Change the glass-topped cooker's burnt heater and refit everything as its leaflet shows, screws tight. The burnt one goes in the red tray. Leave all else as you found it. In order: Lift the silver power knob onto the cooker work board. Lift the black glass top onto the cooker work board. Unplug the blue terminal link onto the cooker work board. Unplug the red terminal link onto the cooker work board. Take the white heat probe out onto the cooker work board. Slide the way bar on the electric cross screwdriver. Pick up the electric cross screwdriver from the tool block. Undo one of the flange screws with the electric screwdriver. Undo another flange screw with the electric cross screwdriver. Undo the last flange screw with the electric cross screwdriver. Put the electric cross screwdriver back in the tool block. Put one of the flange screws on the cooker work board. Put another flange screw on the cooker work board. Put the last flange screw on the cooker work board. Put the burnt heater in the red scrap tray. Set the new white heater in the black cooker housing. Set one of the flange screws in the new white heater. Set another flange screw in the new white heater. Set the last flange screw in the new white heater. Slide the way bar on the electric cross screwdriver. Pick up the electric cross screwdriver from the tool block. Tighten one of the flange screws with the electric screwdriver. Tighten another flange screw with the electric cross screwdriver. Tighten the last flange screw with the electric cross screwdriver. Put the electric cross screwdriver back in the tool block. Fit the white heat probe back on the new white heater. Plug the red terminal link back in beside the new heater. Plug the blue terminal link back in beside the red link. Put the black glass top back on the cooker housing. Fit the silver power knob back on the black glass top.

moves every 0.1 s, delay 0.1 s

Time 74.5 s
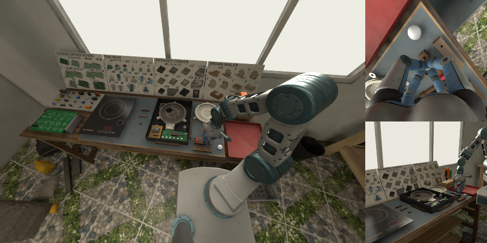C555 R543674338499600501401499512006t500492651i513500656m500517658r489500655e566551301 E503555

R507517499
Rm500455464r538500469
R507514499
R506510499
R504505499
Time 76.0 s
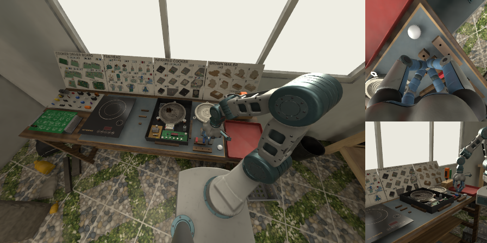C555 R542671337500600500401500512006t500492652i513500656m500517658r488500656e566550299 E503555

R507505499
R503508500
R500510500
R500511500
R501514500
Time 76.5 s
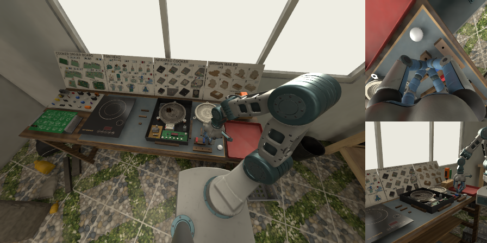C555 R544673337500600500401500512006t500492652i513500656m500518658r488500656e566551300 E503555

R502516500
R504516499
hold
R507513499m500453462r538500468
hold
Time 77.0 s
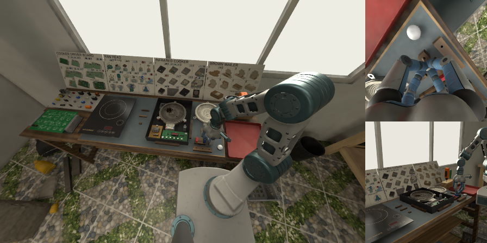C555 R543675338499600501401499512006t500494650i513500656m500519660r489500656e565551302 E503555

hold
R507508499
R505503499
R503500500
R501496500
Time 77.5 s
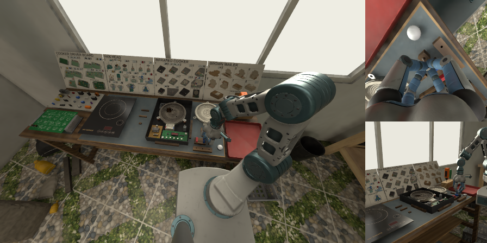C555 R543674337500600500401500512006t500494650i513500656m500519659r489500655e565551301 E503555

R499493501
R497492501
R497494500
hold
hold
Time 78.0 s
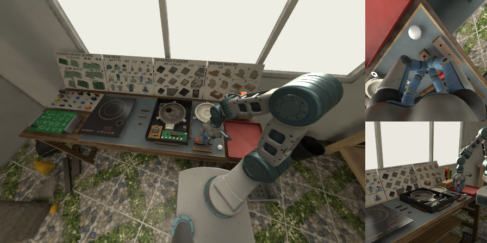C555 R542671337500600500401500512006t500493651i513500656m500518659r489500656e566550298 E503555

hold
R502501500500500506500
R505502500500500511500
R507502499500500514500e519505493
R507502499500500514500t500520487m500455464e520506492
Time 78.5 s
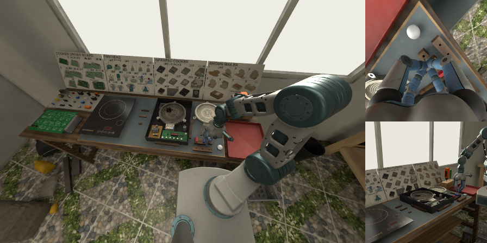C555 R543671337490600500401490512006t500493651i513500656m500518659r489500656e569550297 E503555

R507501498500500514500
R506502499500500514500
R506503500500500514500
R506502499500500513500
R504501499500500509500
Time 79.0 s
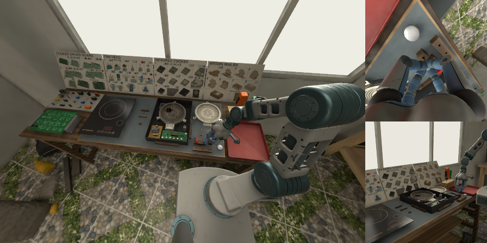C555 R546672337466594500407466512006t500493651i513500656m500518659r489500656e578553296 E503555

hold
hold
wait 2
R501501499
hold
R501501499t500521486i460499467r539499468
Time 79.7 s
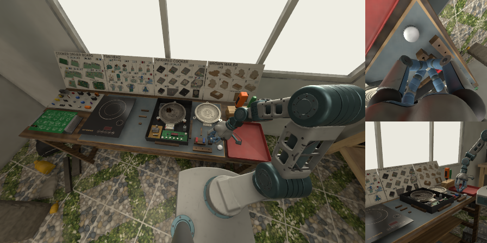C555 R546672336461592500409461512006t500493651i513500656m500518659r489500656e581554298 E503555

Ri460499467r539499468
R501502500i460499467r539499467
R500503500t500521485i460499467r539499467
R500503500i460499467r539499467
R500503500i460498467r539498467
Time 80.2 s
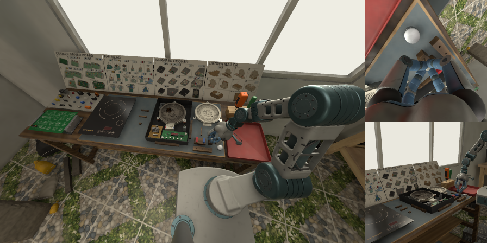C555 R546673336461592500409461512006t500493652i513500656m500518659r488500656e581555298 E503555

R500502500i460498467r539498467
R500501500i460498467r539498467
Ri460498467r539498467
Ri460498467m500455465r539498467
Ri460498467r539498467
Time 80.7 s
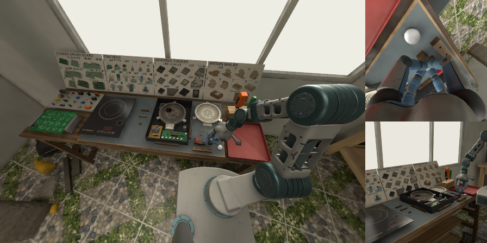C555 R546674336461592500409461512006t500493651i513500656m500518659r488500656e581555299 E503555

Ri460498467r539498467
Ri460498467r539498467
R500502500i460498467r539498467
R500506500i461498467r539498467
R500508500i461498467r539498467
R500508500t500521484i460498467r539498467
R500506500i461498467r539498467
Ri461498467r539498467
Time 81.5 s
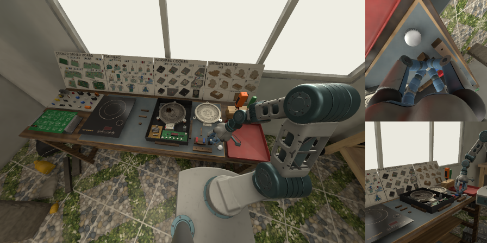C555 R546677336461592500409461512006t500493651i513500656m500518659r488500656e581556301 E503555

Ri460498467r538498467
Ri460498467r539498467
Ri460498467r539498467
Rt500516489i468498477m500464476r531498477
Rt500506497i488499494m500487494r511499494
Rt500499500i501500500m500501500r499500500
Rt500497500i503500500m500503500r497500500
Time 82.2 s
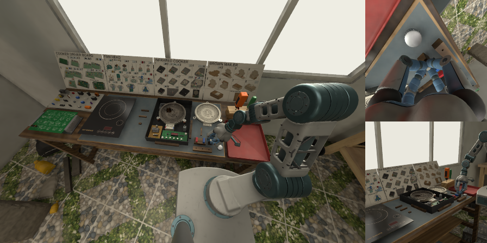C555 R546677336461592500409461512008t500493652i514500657m500519660r488500656e581556302 E503555

Rt500495500i504500499m500504499r495500500
Rt500485503i511500499m500509498r489500500
Rt500482505i511500500m500507498r490500501
Rt500488505i508500501m500503499r492500501
R500499500t500495503i503500501r496500501
